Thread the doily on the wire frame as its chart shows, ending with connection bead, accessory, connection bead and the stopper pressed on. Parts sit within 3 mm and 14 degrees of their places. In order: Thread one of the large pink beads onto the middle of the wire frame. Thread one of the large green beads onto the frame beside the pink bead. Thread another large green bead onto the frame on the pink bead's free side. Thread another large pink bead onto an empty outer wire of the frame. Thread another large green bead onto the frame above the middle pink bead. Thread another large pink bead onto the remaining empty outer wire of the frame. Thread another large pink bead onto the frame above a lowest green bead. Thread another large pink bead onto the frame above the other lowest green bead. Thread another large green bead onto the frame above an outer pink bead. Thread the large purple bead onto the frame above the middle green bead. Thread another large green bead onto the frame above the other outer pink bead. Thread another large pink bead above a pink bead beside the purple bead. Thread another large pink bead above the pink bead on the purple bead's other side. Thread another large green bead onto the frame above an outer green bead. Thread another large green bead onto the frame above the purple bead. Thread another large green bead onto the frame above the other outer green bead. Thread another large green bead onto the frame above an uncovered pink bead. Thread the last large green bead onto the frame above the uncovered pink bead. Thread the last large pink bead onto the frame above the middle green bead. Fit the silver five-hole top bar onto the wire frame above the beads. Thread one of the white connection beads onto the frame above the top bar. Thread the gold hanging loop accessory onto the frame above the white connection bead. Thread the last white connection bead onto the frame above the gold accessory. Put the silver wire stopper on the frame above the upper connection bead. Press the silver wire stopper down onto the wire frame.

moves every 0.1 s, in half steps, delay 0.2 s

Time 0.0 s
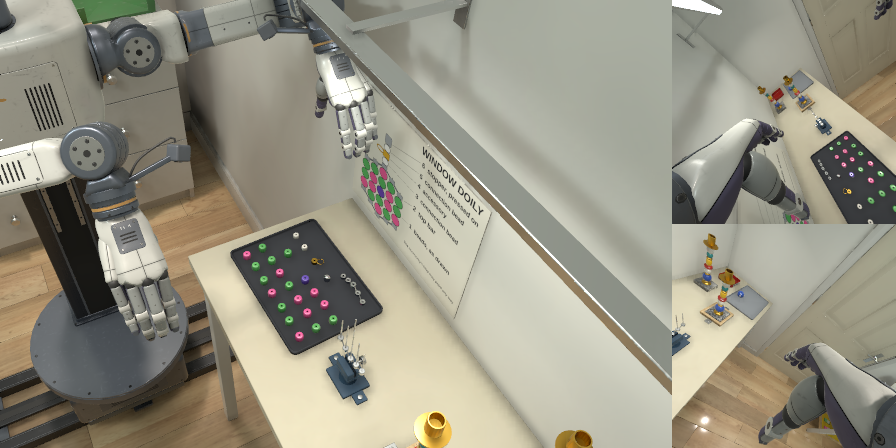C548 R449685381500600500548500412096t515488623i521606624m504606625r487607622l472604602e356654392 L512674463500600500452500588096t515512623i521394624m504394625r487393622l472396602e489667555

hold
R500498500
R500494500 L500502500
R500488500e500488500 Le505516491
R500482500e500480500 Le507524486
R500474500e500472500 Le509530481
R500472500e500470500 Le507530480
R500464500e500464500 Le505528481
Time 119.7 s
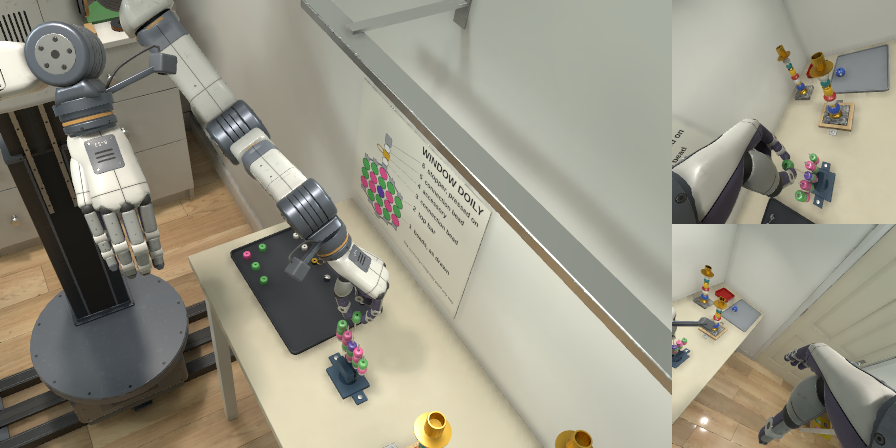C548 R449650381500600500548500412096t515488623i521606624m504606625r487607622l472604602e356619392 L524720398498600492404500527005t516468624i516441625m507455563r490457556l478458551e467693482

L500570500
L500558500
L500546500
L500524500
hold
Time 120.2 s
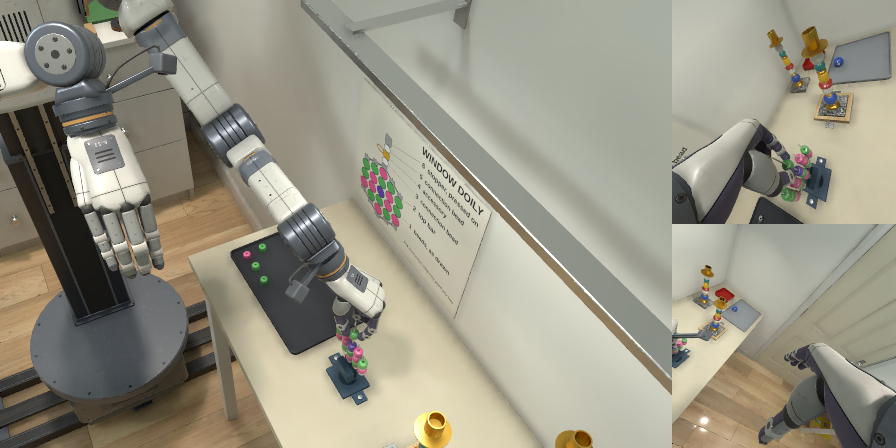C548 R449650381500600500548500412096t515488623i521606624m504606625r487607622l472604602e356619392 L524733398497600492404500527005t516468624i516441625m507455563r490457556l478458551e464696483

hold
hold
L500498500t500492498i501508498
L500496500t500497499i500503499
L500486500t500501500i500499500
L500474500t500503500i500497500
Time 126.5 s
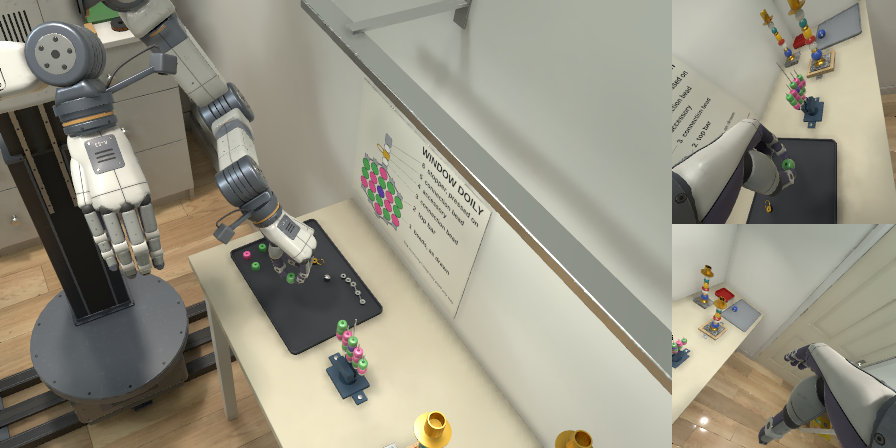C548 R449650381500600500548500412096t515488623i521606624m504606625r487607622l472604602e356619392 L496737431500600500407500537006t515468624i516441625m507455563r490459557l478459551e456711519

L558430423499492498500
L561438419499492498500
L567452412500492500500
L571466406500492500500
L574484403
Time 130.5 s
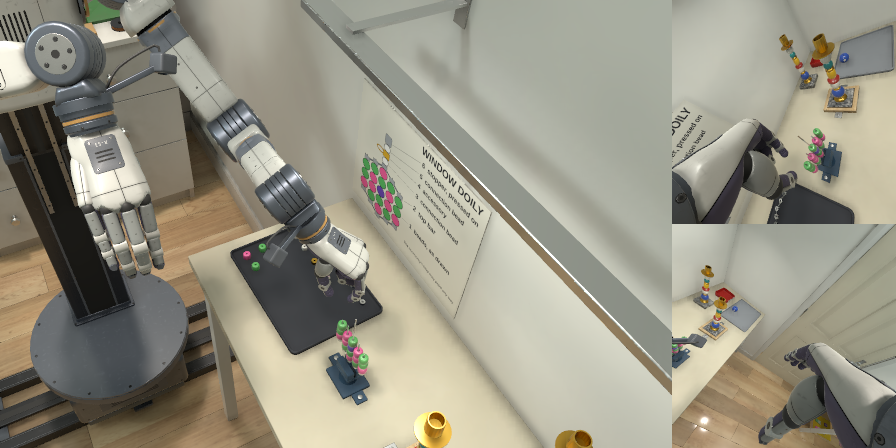C548 R449650381500600500548500412096t515488623i521606624m504606625r487607622l472604602e356619392 L516720411500600499403500526012t515472624i515433626m507458571r490459564l478460557e466698489

L442558597501488502500r500501501e467542601
L442556599501488502500m499499501l500500501
L442556597500488500500m499499501
L442554597500488500500m500499501l500501501
L443556596501488502500
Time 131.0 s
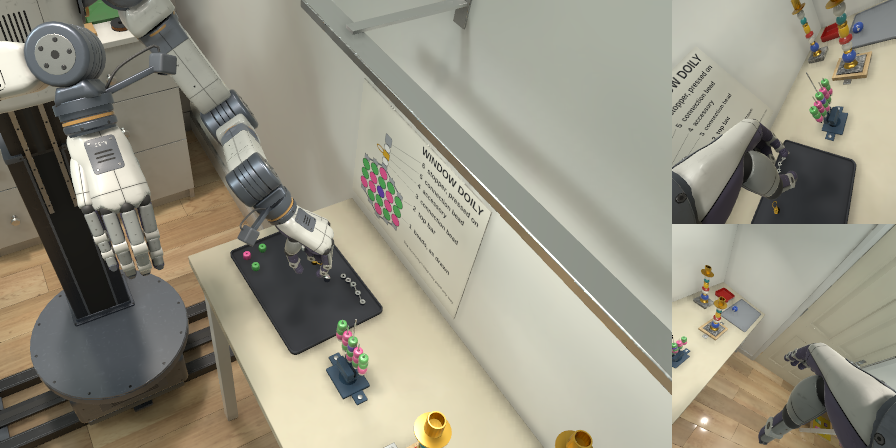C548 R449650381500600500548500412096t515488623i521606624m504606625r487607622l472604602e356619392 L502733433500600500401500517012t515472624i515433626m506457573r490459566l479460559e458710512

L443556596501488502500
L443556596503488501500m500500501e449504598
L442554597502488499500e447496599
L442556597502490499500
L444558592500492500500
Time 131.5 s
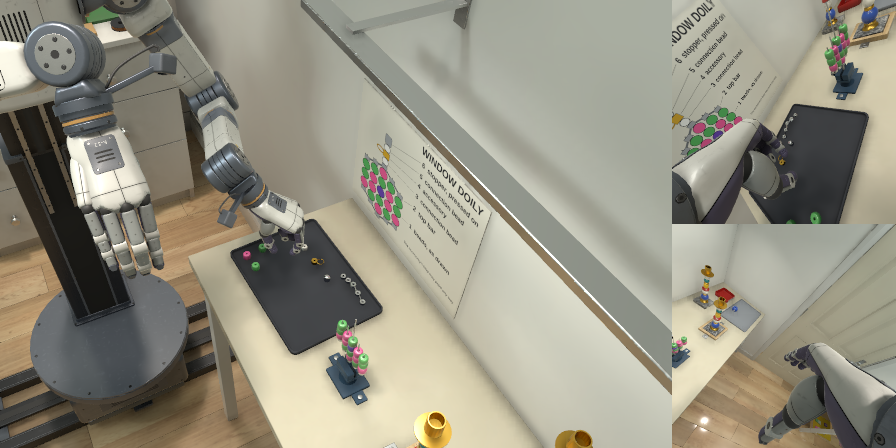C548 R449650381500600500548500412096t515488623i521606624m504606625r487607622l472604602e356619392 L488746456500600500400500507012t515472624i515433626m507457574r490460566l479461560e445715535

L449560583500494500500
L464558559
L480552535
L494534511501498502500e494496511
L497518503e502500504
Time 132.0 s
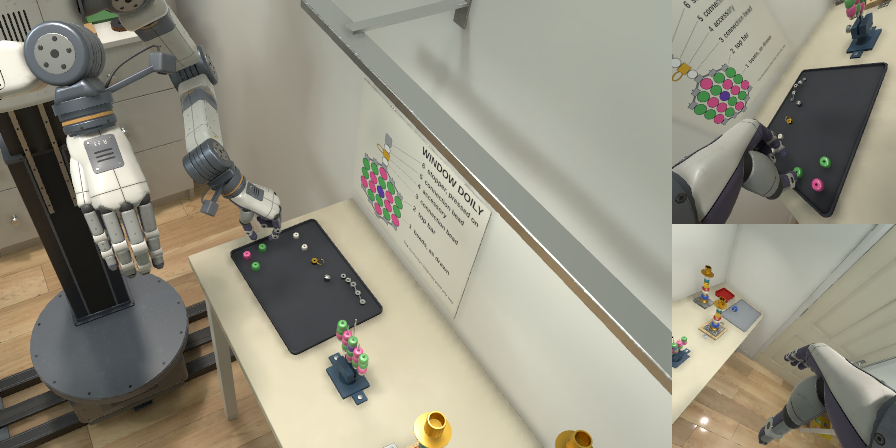C548 R449650381500600500548500412096t515488623i521606624m504606625r487607622l472604602e356619392 L477759474500600500400501502012t515472624i515433626m507457574r490460566l479461560e431711556

hold
L500500500
hold
hold
L503518501
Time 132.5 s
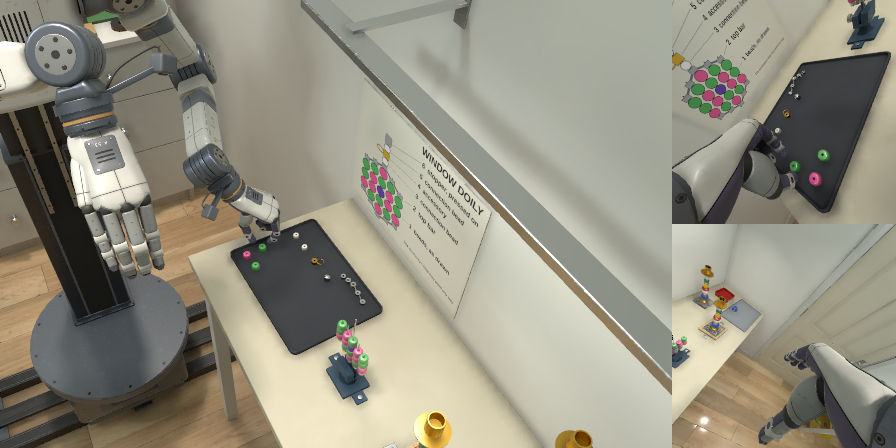C548 R449650381500600500548500412096t515488623i521606624m504606625r487607622l472604602e356619392 L476762475500600500400500501012t515472624i515433626m507457574r490460566l479461560e430711557

L503534501
L503538501
L500526500
L500514500
hold
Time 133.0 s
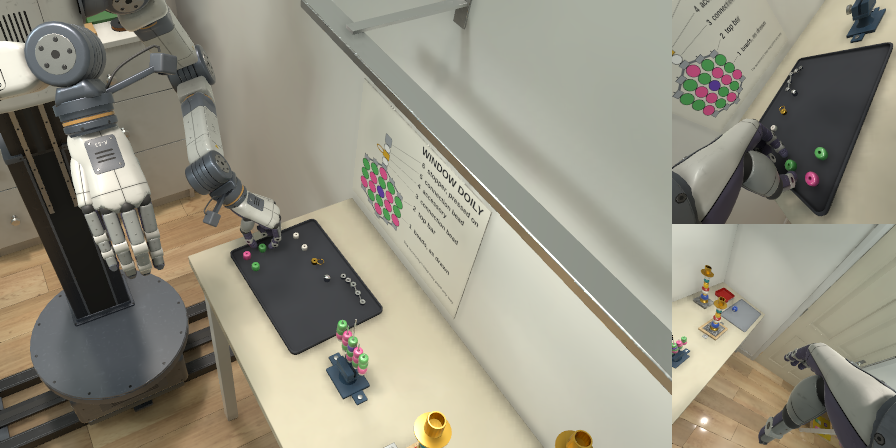C548 R449650381500600500548500412096t515488623i521606624m504606625r487607622l472604602e356619392 L477768476500600500400500501012t515472624i515433626m507457574r490460566l479461560e430711557

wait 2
Lt500495500i500506500
hold
Li501507500
Lt500496500i501507500
Lt501497499i501505498
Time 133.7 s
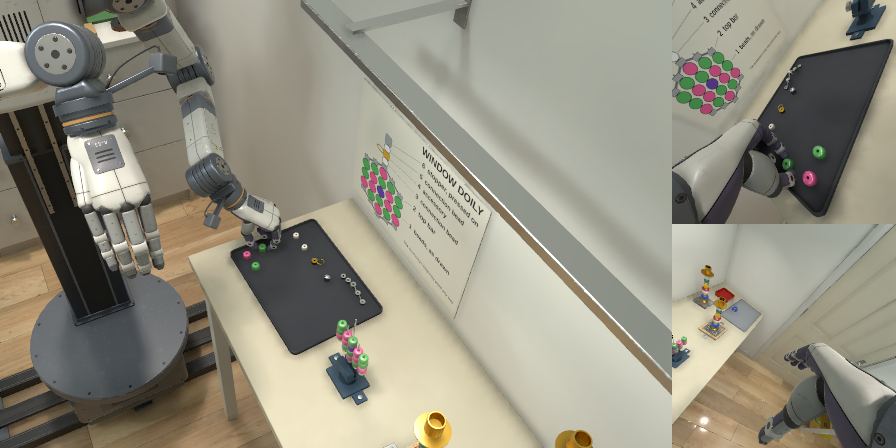C548 R449650381500600500548500412096t515488623i521606624m504606625r487607622l472604602e356619392 L477769476500600500400500501007t515469624i515438626m507457574r490460566l479461560e429712556

Lt501493498i501508497m500500498r500500498l500499498
Lt501488496i502512495m500500497r500500497l501500497
Li502511496m500500497l501499497
Lt501488496m500500497r500500497l501499497
L500498500m500500497r500500497
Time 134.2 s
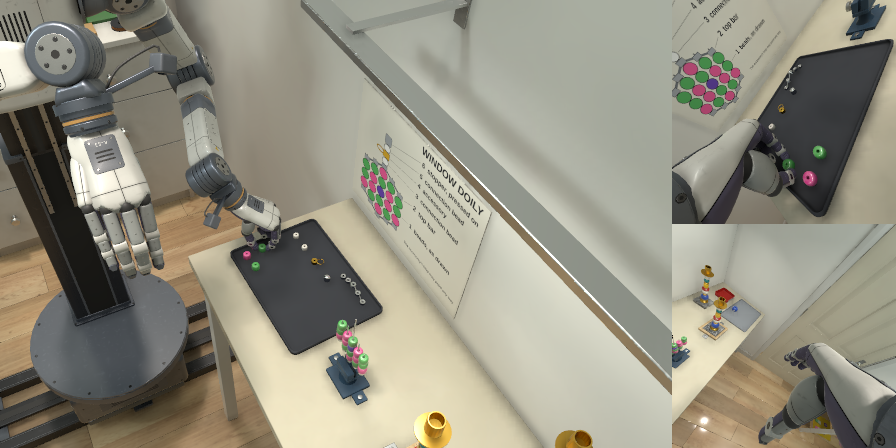C548 R449650381500600500548500412096t515488623i521606624m504606625r487607622l472604602e356619392 L477769476500600500400500501005t515468624i516441625m507457573r490460564l479461558e429712556

L503480497m500500497l500500498
L508452488t501489497m500500497r500500497l500500498
L521432467500504500500
L538432436500508500500m500500497r500499497l500499498e551510446
L553438410500512500500e566514421
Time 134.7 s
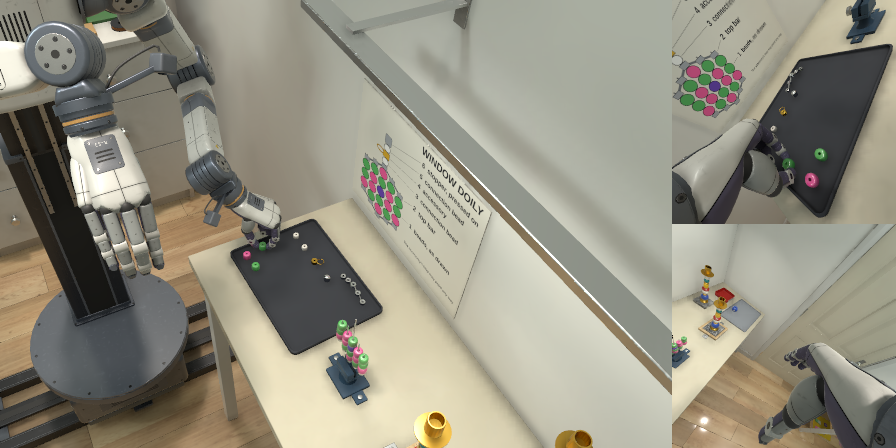C548 R449650381500600500548500412096t515488623i521606624m504606625r487607622l472604602e356619392 L477765475500600500400500501004t515468624i516440625m507456568r490460560l479460554e430712556

L562446397500514500500t501488497m500500497l500499498e570512405
L563448394500514500500m500500497r499499499e566508400
L563450394500516500500e561500400
L563450394500516500500m500499499r499499499e559492399
L562450397500516500500e555484400
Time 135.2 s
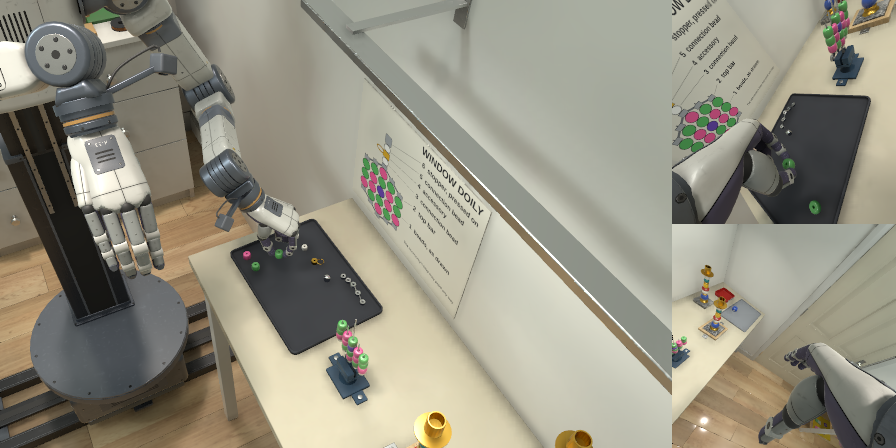C548 R449651381500600500548500412096t515488623i521606624m504606625r487607622l472604602e356619392 L489751456499600500400499510005t515468624i516440625m507456564r490459557l479459551e444714539

L562452397499514498500e551478402
L563450394499514498500
L562450395500514500500
L562450395498512501500
L562450395
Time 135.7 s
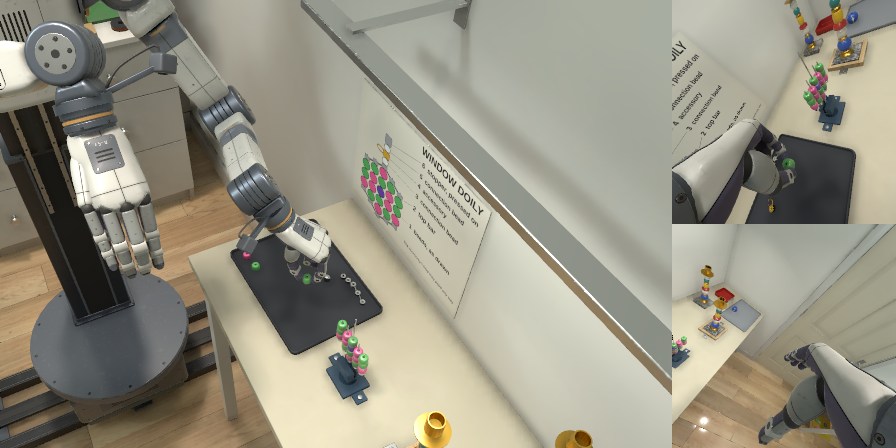C548 R449650381500600500548500412096t515488623i521606624m504606625r487607622l472604602e356619392 L504740431500600501402500522005t515468624i516440625m507455563r490458556l478459551e457710515

L560452396
L552462408
L542482430
L526498458
hold
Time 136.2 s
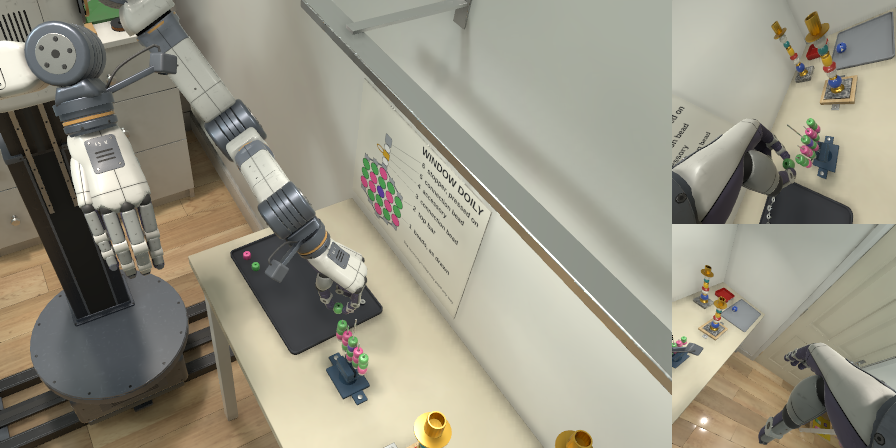C548 R449650381500600500548500412096t515488623i521606624m504606625r487607622l472604602e356619392 L518728408499600500404499527005t515468624i516440625m507455563r490458556l478459551e464699490

hold
hold
L500500500
hold
L500504500
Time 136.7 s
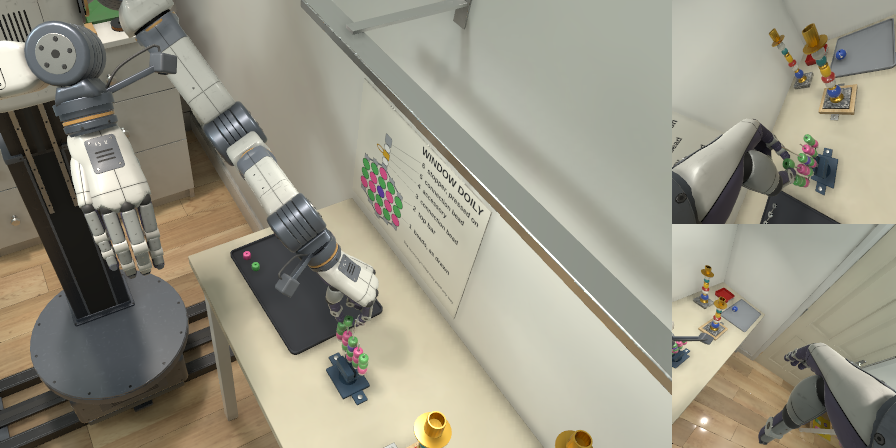C548 R449650381500600500548500412096t515488623i521606624m504606625r487607622l472604602e356619392 L522728402500600500404500527005t515468624i516440625m507455563r490458556l478459551e465696484

L501510502t502488497r500499499
L502518504
L501524502
L499528503
L498528501
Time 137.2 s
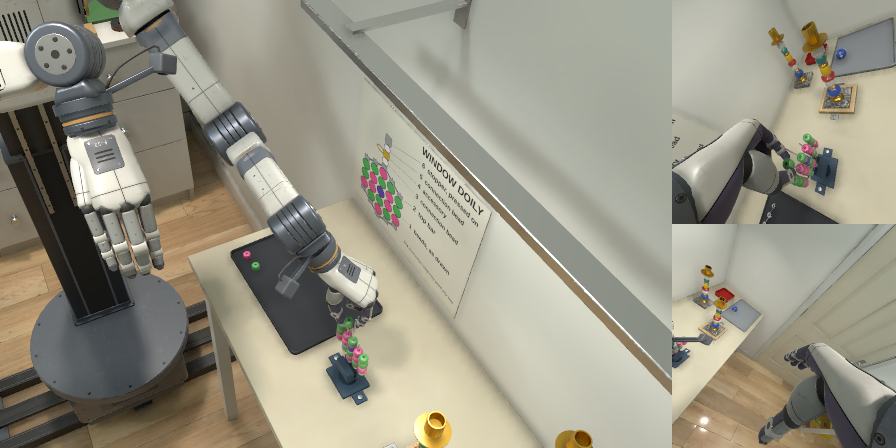C548 R449650381500600500548500412096t515488623i521606624m504606625r487607622l472604602e356619392 L522730402500600500404500527005t516467624i516440625m507455563r490457556l478459551e465697485

L500518500
hold
hold
hold
L500498500t501494498i501506498
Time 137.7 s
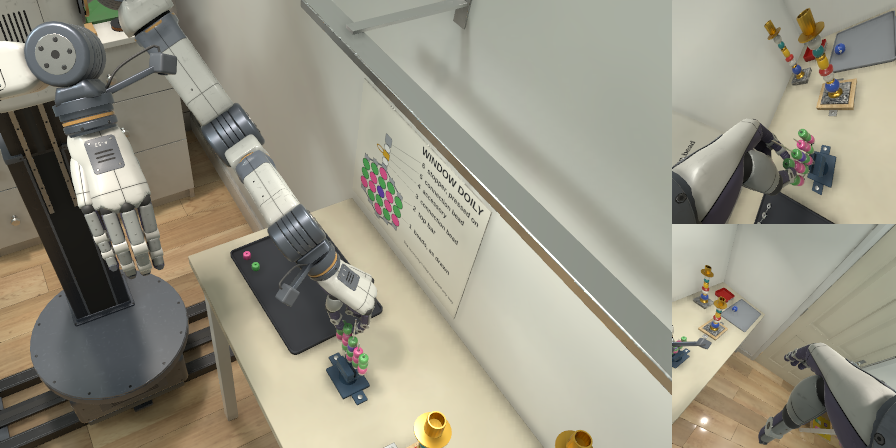C548 R449650381500600500548500412096t515488623i521606624m504606625r487607622l472604602e356619392 L522734403500600500404500527005t516467624i516440625m507455563r490457556l478459551e464698485

L500496500t500499500i500501500
L500488500t500502500i500498500
L497478503t500504500i500496500
L483470522t500505500i500496500
L465474545t500503500r500500501e502524551
L444498572i499498500m500501505r500501502l501502503
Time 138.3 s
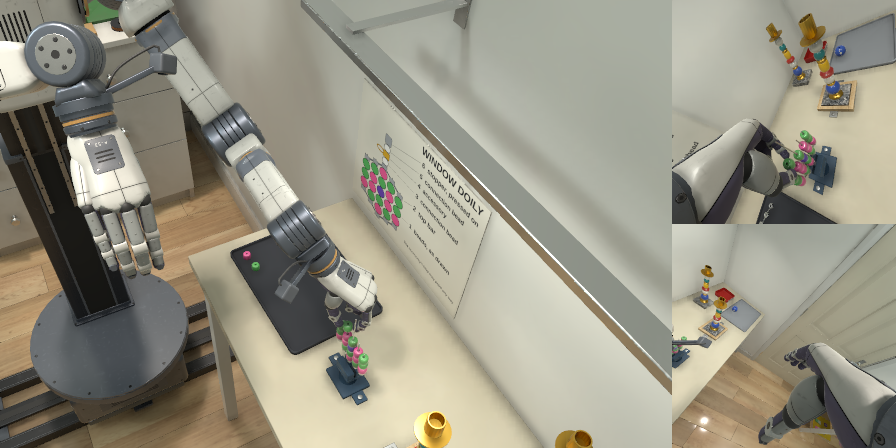C548 R449650381500600500548500412096t515488623i521606624m504606625r487607622l472604602e356619392 L521732403500600500404500527010t516470625i516437626m507455563r490457556l478459551e464697485

L430526586m500500506r500502506l500502505
L426546595m500500506r500501504l500501504
L426550595l500500502
L426550595m499500502r500502503l500500502
L426550595m499500502r500502504e462528610
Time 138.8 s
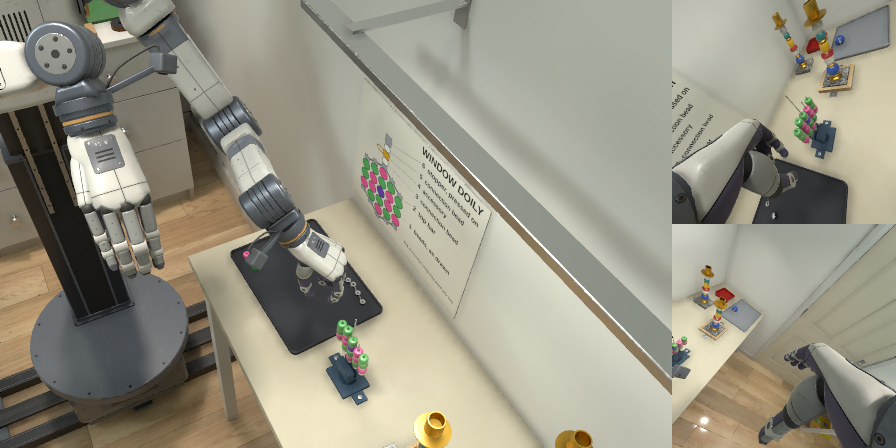C548 R449650381500600500548500412096t515488623i521606624m504606625r487607622l472604602e356619392 L507735421500600500404500527013t516473625i515434626m507456569r490459561l478460555e461707502

L424552596m500500502e460520611
L426552595m500500502r500500502l501500502
L425552593m500500502r500499501
L427552593m500500502r500499501
L427554593l500500501
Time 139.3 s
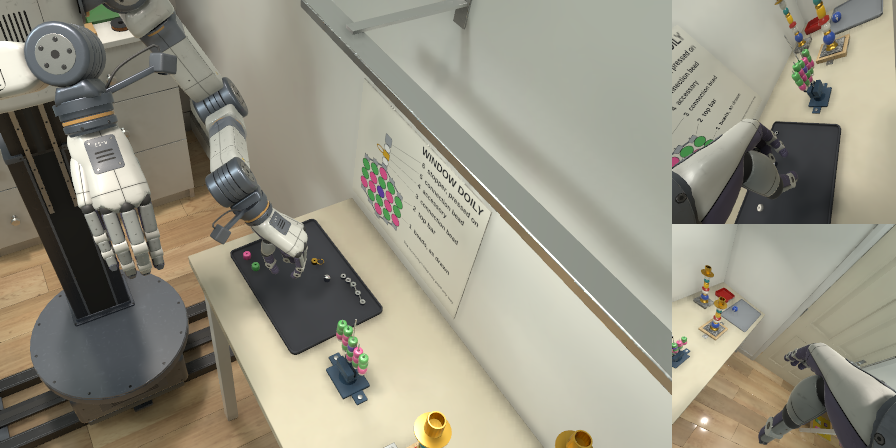C548 R449650381500600500548500412096t515488623i521606624m504606625r487607622l472604602e356619392 L489746443500600500404500527013t516473625i515434626m506456572r490461565l478461558e451713528

L432556586m500500501e453486594
L451556563
L472554536
L490538513
hold
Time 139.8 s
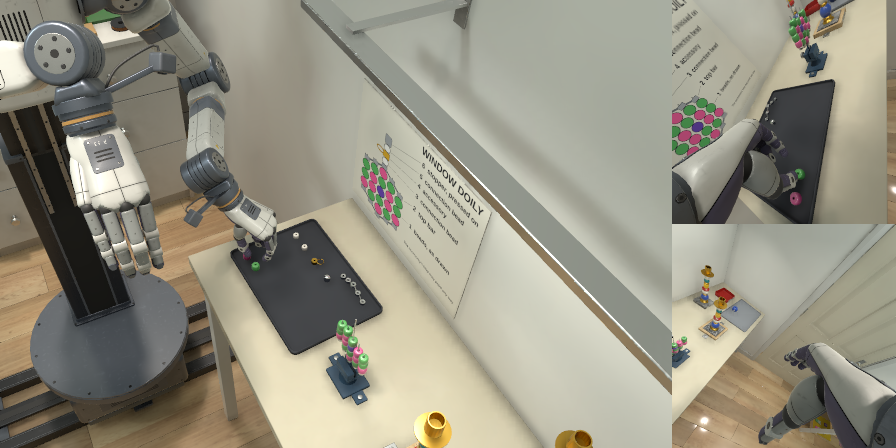C548 R449650381500600500548500412096t515488623i521606624m504606625r487607622l472604602e356619392 L474759461500600500404500527013t516473625i515434626m506456574r490460566l478461559e439712550

hold
hold
hold
L501516502
L503532501
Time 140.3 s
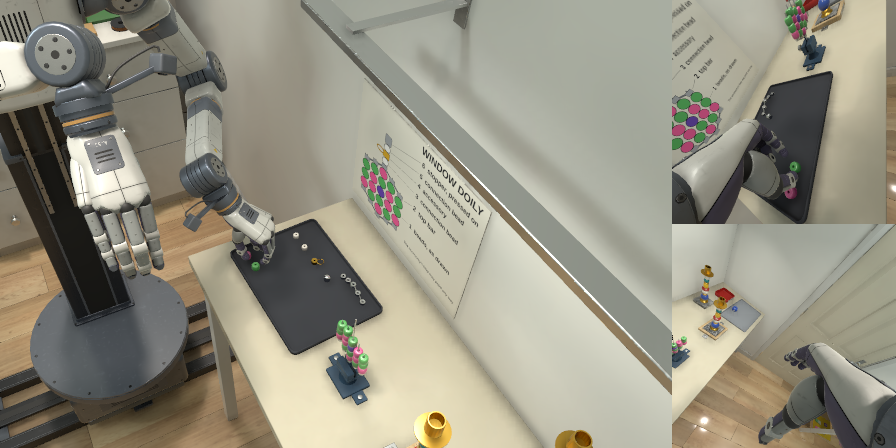C548 R449650381500600500548500412096t515488623i521606624m504606625r487607622l472604602e356619392 L474763462500600500404500527013t516473625i515434626m506456574r490460566l478461559e437712552

L501538502
L500528500
hold
L500506500
hold
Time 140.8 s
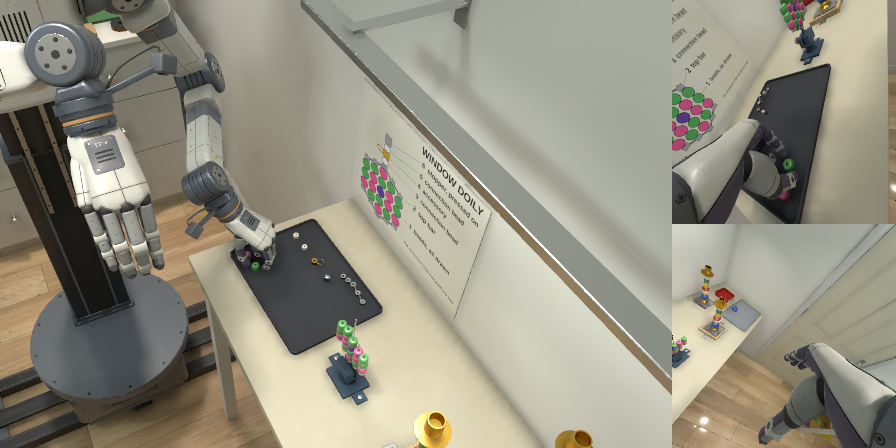C548 R449650381500600500548500412096t515488623i521606624m504606625r487607622l472604602e356619392 L474769462500600500404500527013t516473625i515434626m506456574r490460566l478461559e436712551

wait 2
Lt499494500i500506500
hold
Li500506500
Lt500499500i500505500
Lt501495498i501506498
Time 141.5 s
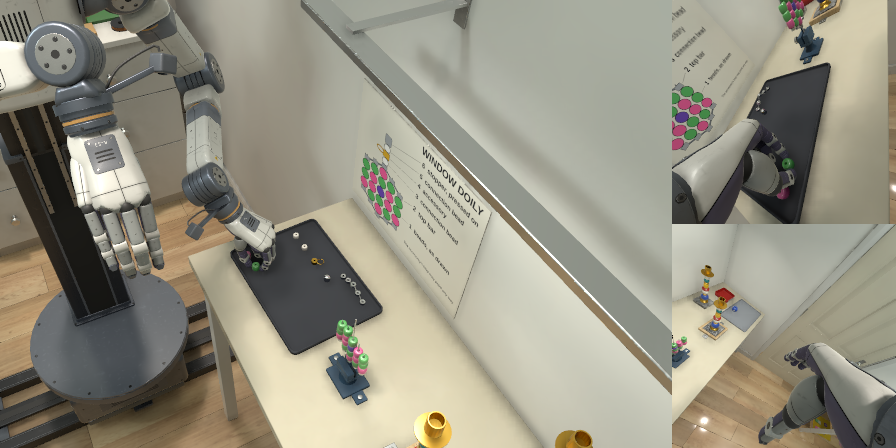C548 R449650381500600500548500412096t515488623i521606624m504606625r487607622l472604602e356619392 L474769462500600500404500527007t515469625i515438626m506456574r490460566l478461559e436712551

Lt501491497i502510496m500500497r500500498l501500498
Lt501487496i502511496r500500497
Lm500500497l501500497
L500498500m500500497r500500497
L500496500m500500497r500500497l501500498
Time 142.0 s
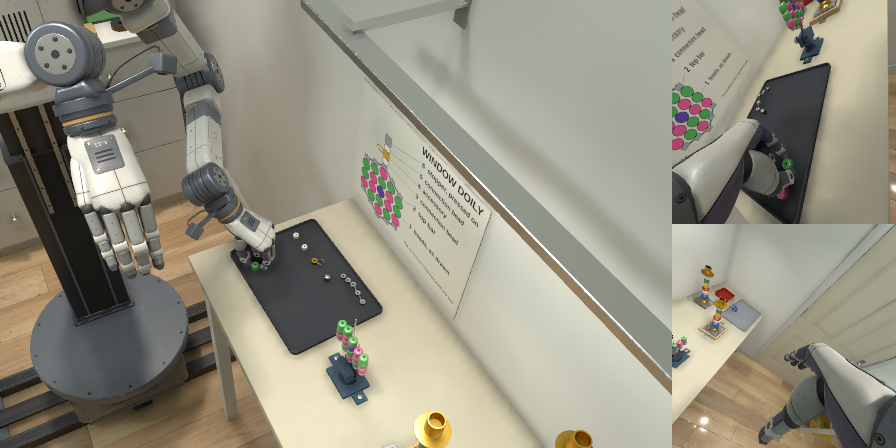C548 R449650381500600500548500412096t515488623i521606624m504606625r487607622l472604602e356619392 L474769462500600500404500527005t515468624i516440625m506456571r490460564l479461557e436712551

L503480497m500500497r500500497l500500498
L507454491
L520430472t501489497m500500497r500499497l500500498e531500476
L539422448e545504448
L555424426m500500497r500499497l500499498e554508422
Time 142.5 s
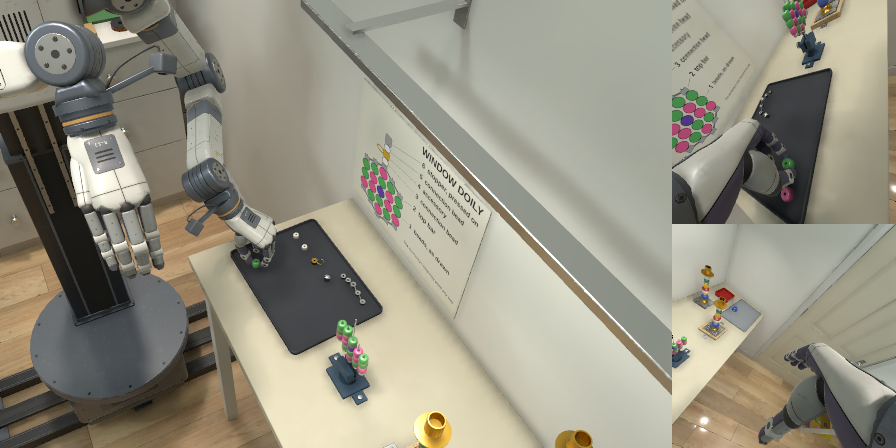C548 R449650381500600500548500412096t515488623i521606624m504606625r487607622l472604602e356619392 L475764461500600500404500527005t515467624i516440626m507456568r490460560l479460554e436712551

L564430416
L566434411m500499497r500499498
L566434411l500499499
L564434411
L565434413r499498499l500499499
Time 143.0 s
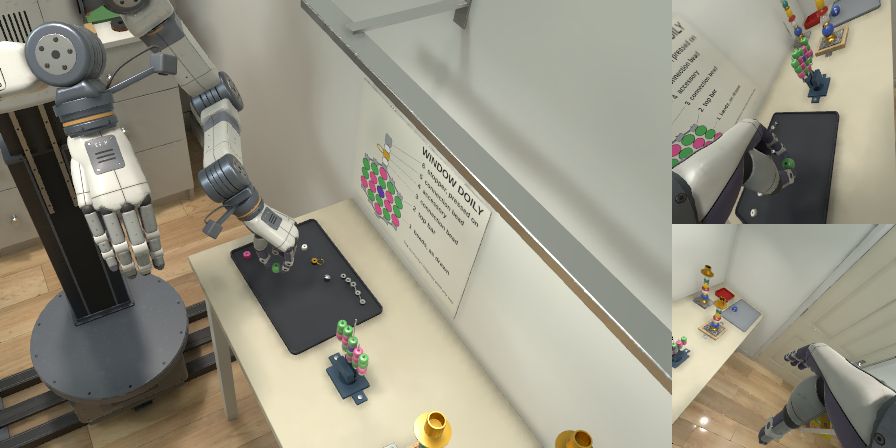C548 R449650381500600500548500412096t515488623i521606624m504606625r487607622l472604602e356619392 L488747444500600500404500527005t515467624i516440626m507455563r490459557l478459552e448714534

L567434412
L567436412e546464400
L566434411e546456400
L564434411
L566434411
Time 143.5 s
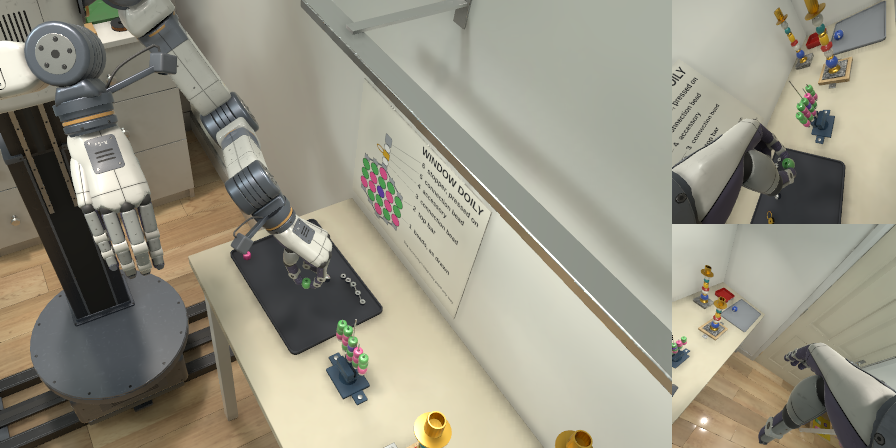C548 R449650381500600500548500412096t515488623i521606624m504606625r487607622l472604602e356619392 L504731423499600500404499527005t515467624i516440626m507455562r490457556l478458551e458709509

L565436413
L567438412
L568440410
L558478423
L539536448
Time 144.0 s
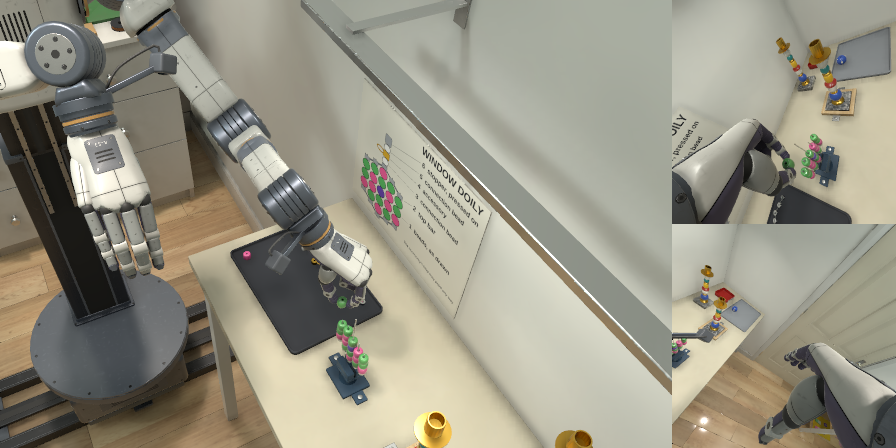C548 R449650381500600500548500412096t515488623i521606624m504606625r487607622l472604602e356619392 L520716403499600500404499527005t515467624i516440626m507455562r490457556l478458551e467696486

L518580477
L507584495
L499562503
hold
L499510503
